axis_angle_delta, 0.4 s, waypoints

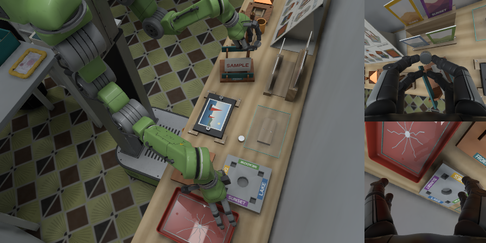R 538 -346 101, 30 -1 -95, -48 86 -16, 126, tips 19 -82 142, 18 81 142, -18 81 142, -18 -81 142. L 456 245 191, 50 28 -82, -10 -92 -38, 20, tips 18 18 147, 18 -18 146, -18 -10 144, -18 10 145. Base. Camera 595 -561 986, -28 42 -86, 92 39 -11

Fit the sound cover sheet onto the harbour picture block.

right position: 0.7 11.3 -0.1; rotation: -0.28 0.01 0.96 41.1; thumb: 0.0 0.0 0.0; index: 0.0 0.0 0.0; middle: 0.0 0.0 0.0; ring: 0.0 0.1 0.0
left position: 0.0 0.0 0.0; rotation: -0.96 -0.20 -0.21 0.1; gripper: 0.4; thumb: 0.0 -1.0 -0.4; index: 0.2 1.4 -0.6; middle: 0.0 0.6 -0.3; ring: 0.0 -0.6 -0.3
